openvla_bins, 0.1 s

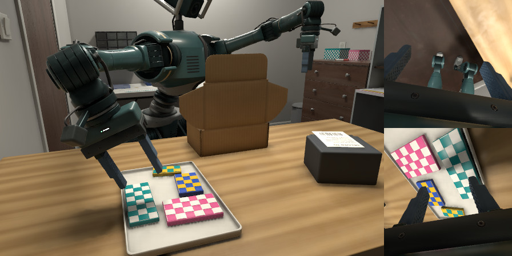R -97 83 486, 41 83 37, -91 40 9, 64. L 447 -232 1032, 2 96 29, -51 26 -82, 110. Base. Camera 288, -2 -96 -29

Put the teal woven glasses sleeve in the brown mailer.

128 133 130 128 128 128 147 128 128 128 128 128 128 255 128 128 128
